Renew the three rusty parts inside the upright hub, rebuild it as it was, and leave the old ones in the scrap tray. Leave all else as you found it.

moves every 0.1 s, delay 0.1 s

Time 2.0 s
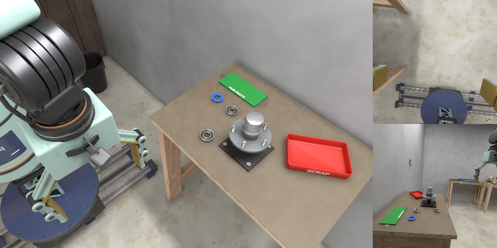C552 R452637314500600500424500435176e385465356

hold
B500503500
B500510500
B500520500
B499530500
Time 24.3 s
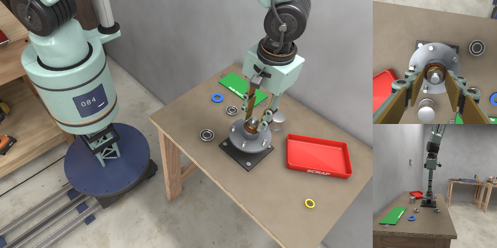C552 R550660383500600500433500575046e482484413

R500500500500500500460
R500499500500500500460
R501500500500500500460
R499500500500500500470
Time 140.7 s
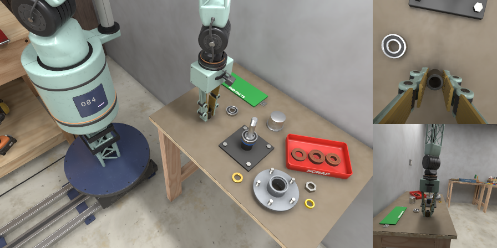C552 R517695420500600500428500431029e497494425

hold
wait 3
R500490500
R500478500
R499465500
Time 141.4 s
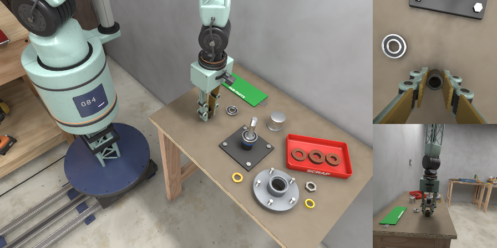C552 R517692420500600500428500431029e494490426

R502457499
R506453493
R513454485
R520458477
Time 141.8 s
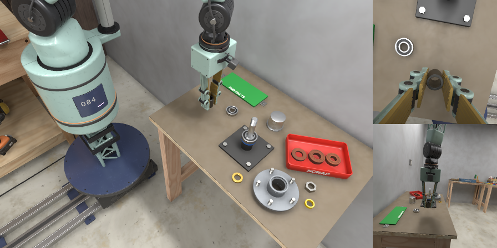C552 R519673417501600499428500431029e477476429

R526461472
R529466468
R530469466
R532472464
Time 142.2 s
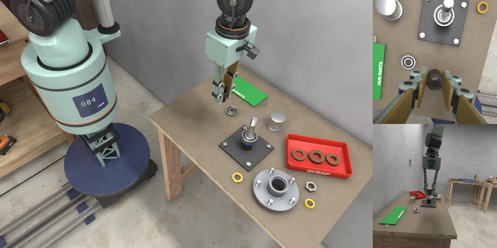C552 R530656405499600501428500431029e470472425

R533475463
R533482463
R531490465
R525503472
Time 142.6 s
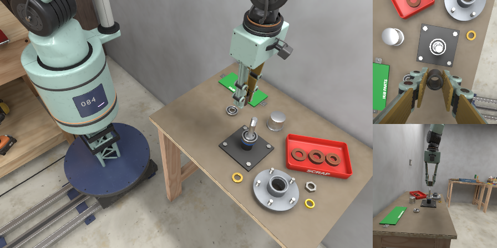C552 R544646390499600501428500431029e472475418

R516513483
R507516492
R502511498
R500506500
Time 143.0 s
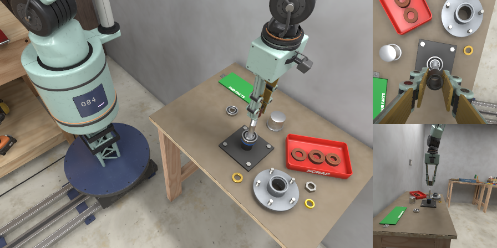C552 R550651383499600500428500431029e477480415

hold
hold
hold
R500503500
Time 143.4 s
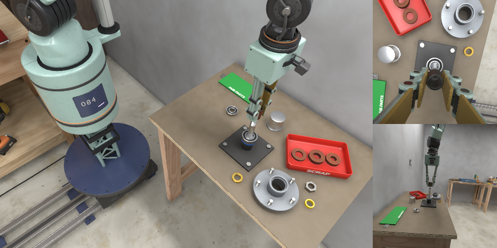C552 R550652383500600500428500431029e477480415

R500506500
R500509500
R500512500
R500518500
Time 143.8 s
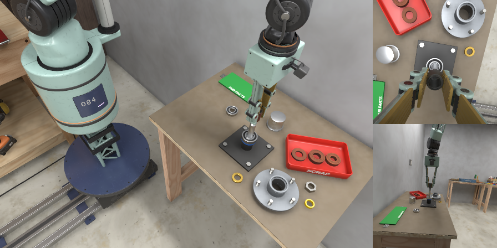C552 R550656383500600500428500431029e479482414

R499525500
R500533500
R500537500
R500534500
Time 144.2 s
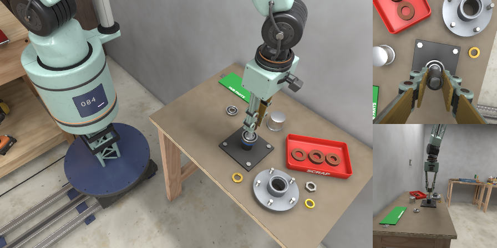C552 R550670383499600500428499431029e487489411

R500525500500500499500
R500516500
R499511500
R500510500
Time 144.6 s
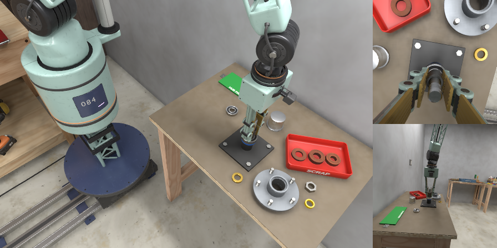C552 R550677383500600500428500431029e491493409

R500512500
R500514500
R499515500
R499516500
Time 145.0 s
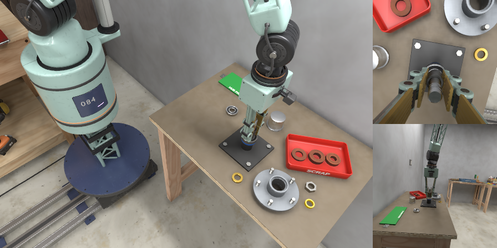C552 R550677383500600500428500431029e491493409

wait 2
R500508500
R500502500500500500519
R499501500
hold
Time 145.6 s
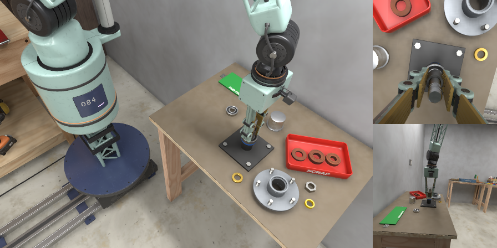C552 R550677383500600500428500431041e491493409

R500501501
R500500501
R500492500
R500482500
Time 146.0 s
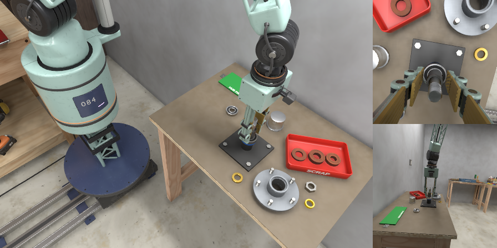C552 R550676383500600500428500431048e490492409

R500470500
R500463500
R500458500
R501457499500499501522
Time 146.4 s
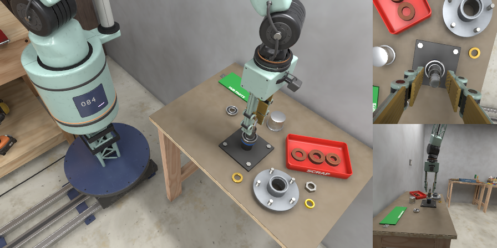C552 R550660383501600500428500431048e481484413

R503464492500496501500
R507474482501493501500
R512488469501492501500
R516499459500492501500
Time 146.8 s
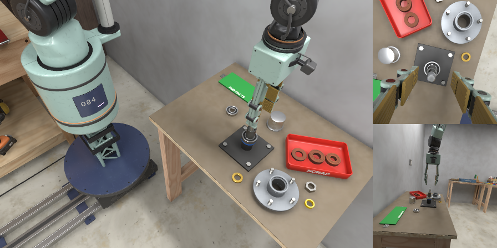C552 R553648376500600500434500425070e477481412

R518508455500491500500
R517514455500491500500
R516520457499492499500
R516524459499492499500
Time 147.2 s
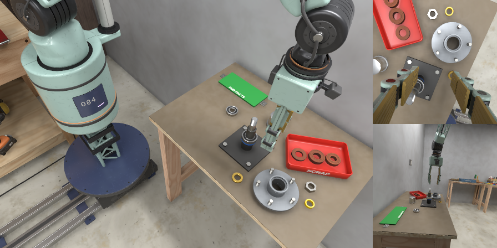C552 R560653357499600501444501417070e484491399

R515528462498491499500
R513531466498491499500
R509532476498492499500
R505530485498492498500
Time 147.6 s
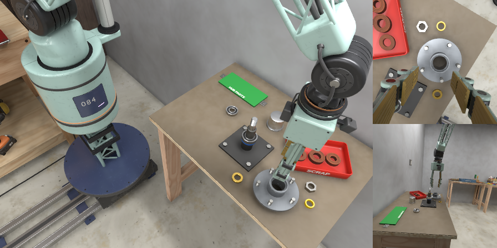C552 R566666343499600502455501411070e491504389

R502523495498495498500
R500516499
R500509500
hold
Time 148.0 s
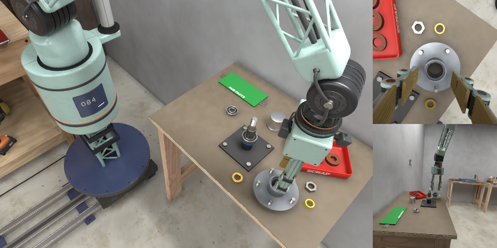C552 R566673341500600500459500409070e494507387

hold
hold
R500508501
R500516501
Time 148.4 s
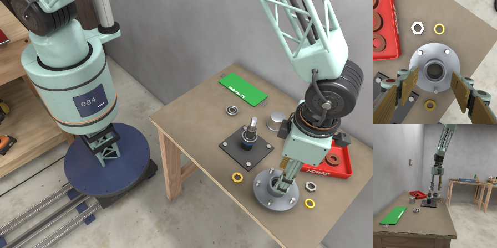C552 R566674341500600500459500409070e494508387

R501521500
R500520499
R500517500
R500514500
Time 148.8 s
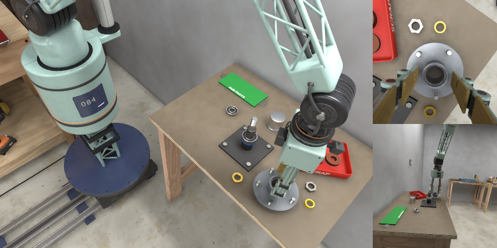C552 R566683341500600500459500409070e497513385

R500509500
R500505500
hold
hold
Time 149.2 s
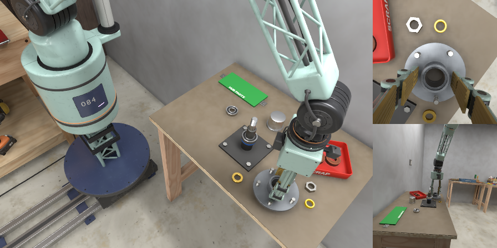C552 R566686341500600500459500409070e498515384

R500500500500500500460
R500500500500500500460
R500500500500500500460
R500500500500500500460
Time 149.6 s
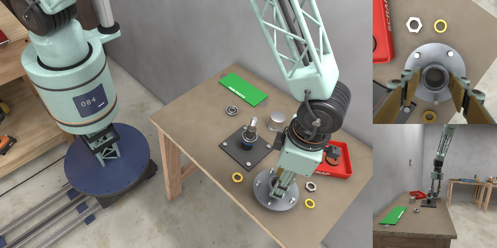C552 R566686341500600500459500409057e498515384

R500500500500500500490
R500500500500500500490
R500500500500500500490
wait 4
R500492500
R500482500
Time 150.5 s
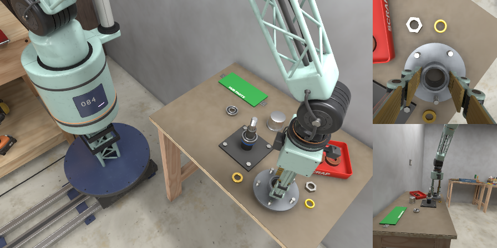C552 R566685341500600500459500409057e498514384

R500467500
R500456500
R500447500
R500447501
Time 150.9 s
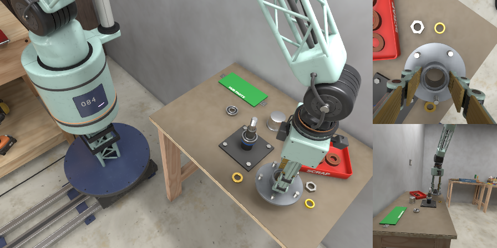C552 R566670341500600500459500409057e492505388

R497450508
R495455516500499500500
R490457526
R488460533
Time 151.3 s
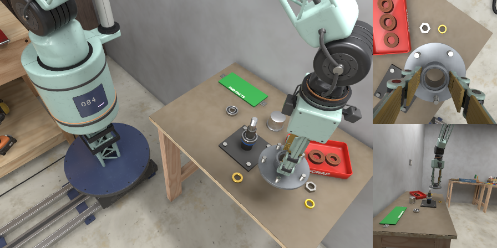C552 R564651348500600500460500408057e484493396

R485465538
R485469539
R484473541
R483477543
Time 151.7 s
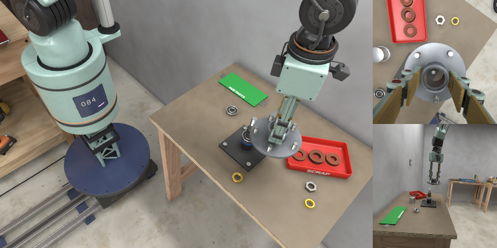C552 R557639365501600499460499408057e475481408

R483484543501499501500
R484492540
R489503529
R493511517
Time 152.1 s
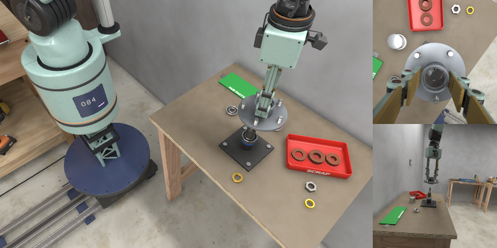C552 R550638381501600498461499408057e470474418

R497512507
R499507502
hold
R500497499
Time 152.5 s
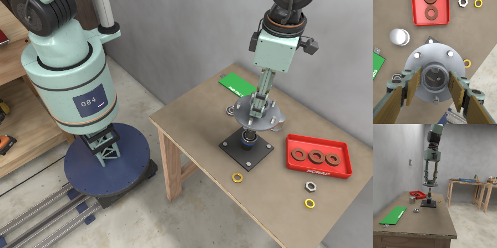C552 R550643383500600500461500408057e472476417

hold
hold
R500498501
R500503500
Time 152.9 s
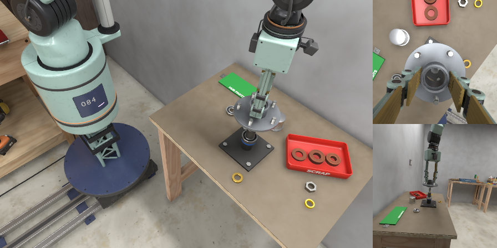C552 R550643383500600500461500408057e472476417

R500511500
R499519500
R499529500
R500536500
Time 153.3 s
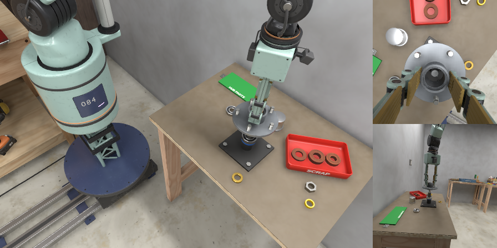C552 R550653383500600500461500408057e478480415

R500534500
R499525501
R499516501
R500512500
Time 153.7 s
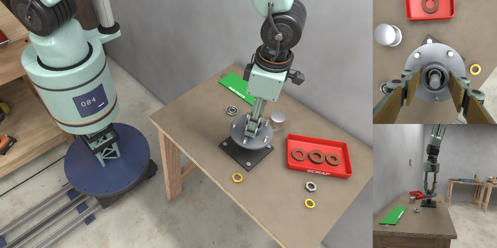C552 R550668383500600500461500408057e486488411

R500507500
R500503500
R500499500
hold
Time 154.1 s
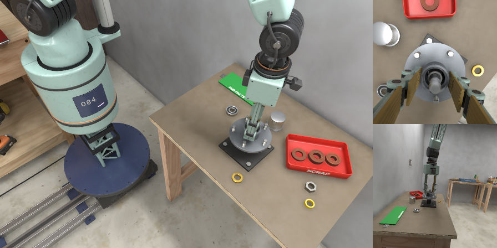C552 R550671383500600500461500408057e488490411

hold
R500498500
R500501500500500500512
hold
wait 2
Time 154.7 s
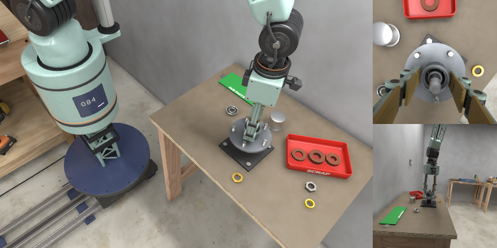C552 R550671383500600500461500408069e488490410

R499498500
R500489500
R500476500
R499463500
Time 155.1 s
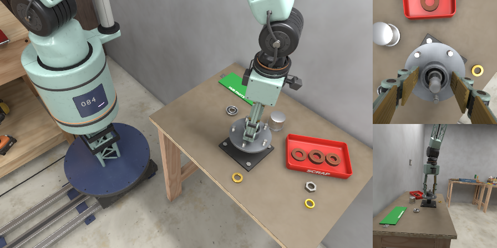C552 R550667383500600500461500408069e485487412

R499456502500500500503
R498460510
R496471521
R493487536
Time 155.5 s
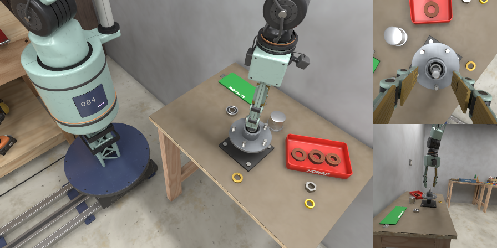C552 R549650386501600499461500408072e475477418

R491501547
R490514550
R490521547
R491528543
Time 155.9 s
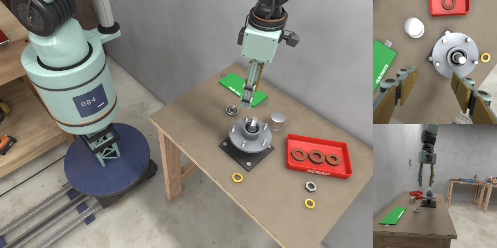C552 R545652405501600498461499408072e475475429

R492533540
R493540534
R494543527
R496541516
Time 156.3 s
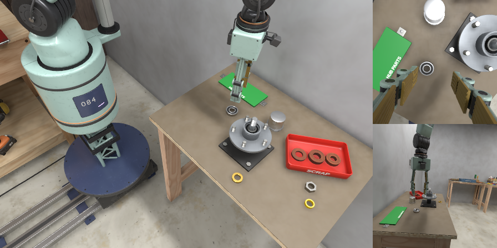C552 R542667422500600498461498408072e486482435

R498534508
R499524503
R500517501
R500508500
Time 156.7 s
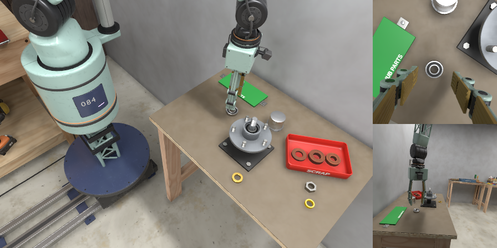C552 R541681425500600499461499408072e494489435

hold
hold
R500507500500499500491
R500516500
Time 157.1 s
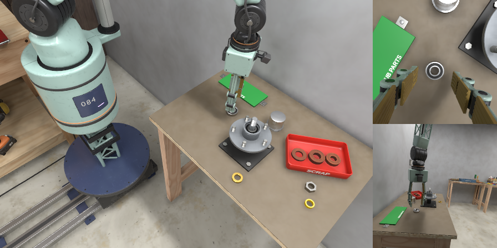C552 R541682425500600500461500408072e496490434

R501523500
R500523500
R500517500
R500507500
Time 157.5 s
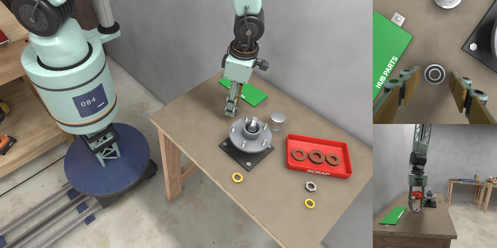C552 R541692425499600500461500408063e502497433

R500501500
hold
hold
R500500500500500500460
R500500500500500500460
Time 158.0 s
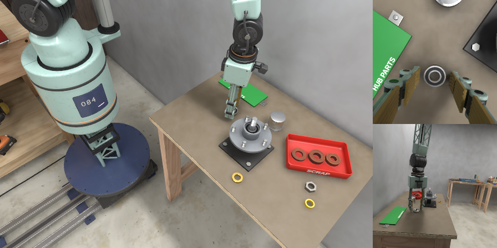C552 R541693425500600500461500408063e502497433

R500500500500500500460
R500500500500500500460
R500500500500500500490
R500500500500500500490
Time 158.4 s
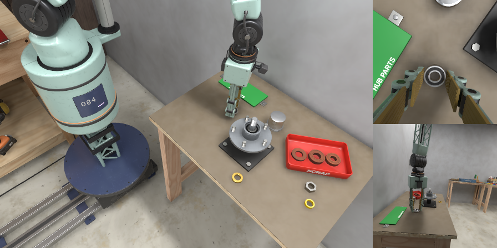C552 R541693425500600500461500408046e502497433

R500500500500500500490
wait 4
R500490500
R500478500
R499465500
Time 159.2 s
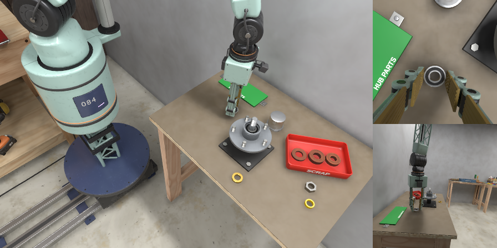C552 R541688425500600499461500408046e499494434

R501457499
R501453493
R503453485
R505457476
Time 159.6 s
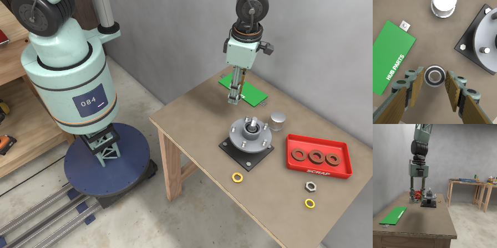C552 R542669422501600499462500408046e485481434

R506459470
R508463464
R509467460
R509472457
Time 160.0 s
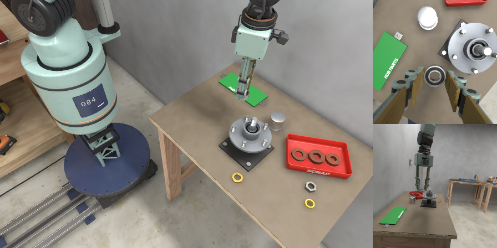C552 R545652408500600501462501408046e475475428

R509476455
R509482455499501500500
R509491457
R507504468
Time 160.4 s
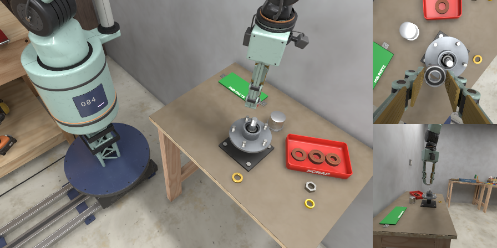C552 R549644388500600502461501408046e472475419

R504515481
R502516492
R500511498
R499505500
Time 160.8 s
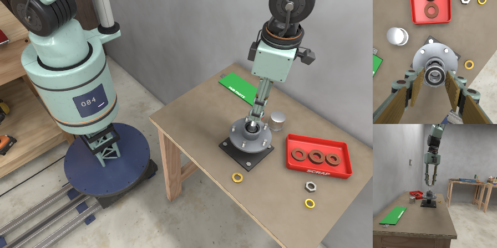C552 R550650383500600500461500408046e476479415

R500502500
hold
hold
R500503500
R500506500
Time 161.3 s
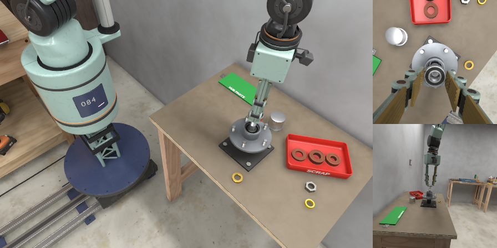C552 R550650383500600500461500408046e476479415

R500508500
R500508500500502500500
R500506500500517500500
R500504500500532500500
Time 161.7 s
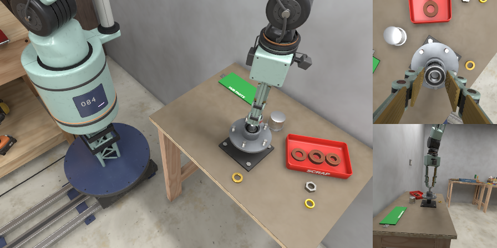C552 R550654383500600500457500410046e478481414

R500502501500538500500
R500503501500539500500
R500503500500540500500
R500503500500540500500
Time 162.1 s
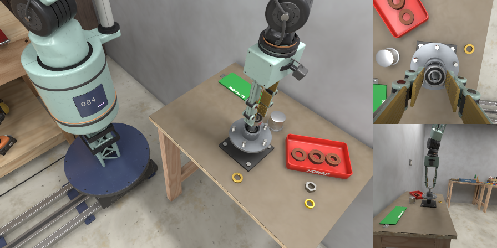C552 R550655383500600500414500449046e479481414

R500504500500539500500
R500504500500539500500
R500504500500540500500
R500504500500540500500
